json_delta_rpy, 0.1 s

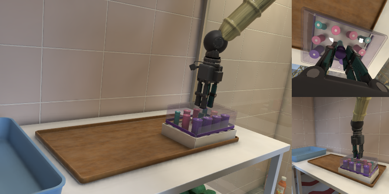R 627 -305 154, 5 -4 -100, -13 -99 3, 27. Camera 96 612 372, 66 -72 -21, -72 -69 11

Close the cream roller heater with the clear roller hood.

{"arm": {"position": {"x": -1.0, "y": 1.1, "z": -1.5}, "grip": 0.16}}
